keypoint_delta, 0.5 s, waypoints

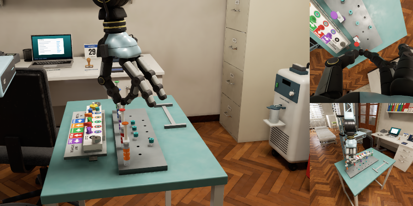R -93 278 830, 6 100 -3, 88 -7 -47, 12, tips 0 -19 176, 30 109 169, 0 16 178, -30 108 169. Camera 466, 0 34 94, 100 1 0

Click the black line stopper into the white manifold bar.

R454497528511499497468501489t500504499i500500500m500494498r500500500
